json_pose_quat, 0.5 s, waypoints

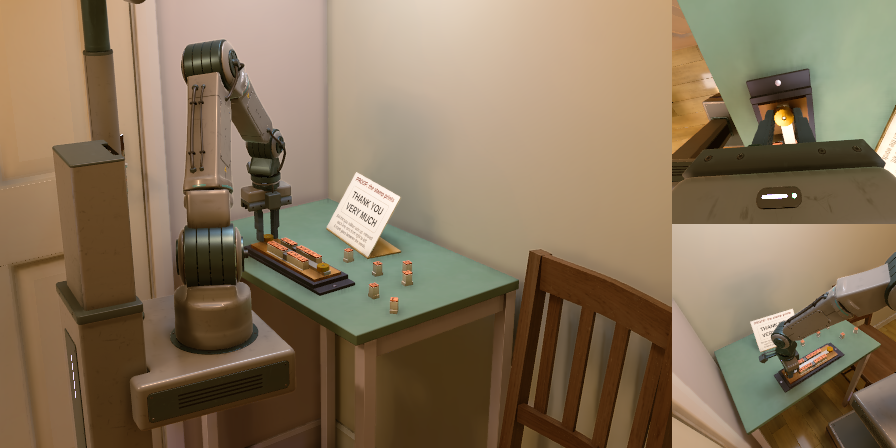R 349 403 46, 0 0 -100, 100 5 0, 27. Base. Camera -495 -1549 843, 44 83 -34, 88 -47 0
{"arm": {"position": [0.349, 0.403, 0.046], "rotation": [0.002, -0.689, -0.724, -0.002], "gripper": 0.027}, "base": [0.000, 0.000, 0.000]}

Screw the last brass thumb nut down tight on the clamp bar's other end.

{"arm": {"position": [0.349, 0.403, 0.051], "rotation": [0.002, -0.693, -0.721, -0.001], "gripper": 0.051}}
